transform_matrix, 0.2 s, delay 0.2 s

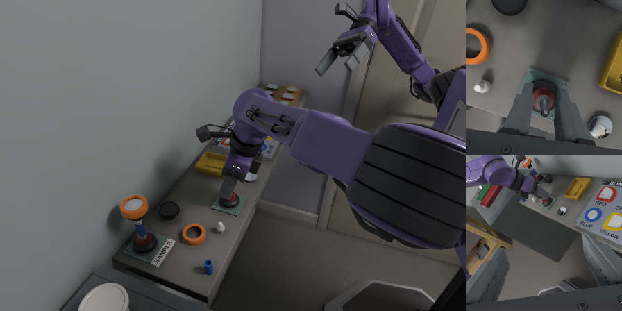R 354 -287 235, 47 73 -49, 61 -67 -43, 94. L 571 28 50, 31 1 -95, 2 -100 -1, 29. Base. Camera 436 521 518, 19 -78 -59, -97 -23 -1
right matrix: 0.644 0.606 0.467 0.354 0.101 -0.673 0.733 -0.287 0.758 -0.425 -0.494 0.235; gripper: 0.094
left matrix: 0.952 0.022 0.305 0.571 0.019 -1.000 0.013 0.028 0.305 -0.006 -0.952 0.050; gripper: 0.029
base: 0.000 0.000 0.000

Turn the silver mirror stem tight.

right matrix: 0.644 0.606 0.467 0.354 0.101 -0.672 0.733 -0.287 0.758 -0.425 -0.494 0.235
left matrix: 0.991 0.135 0.013 0.568 0.135 -0.991 -0.002 0.027 0.012 0.003 -1.000 0.047
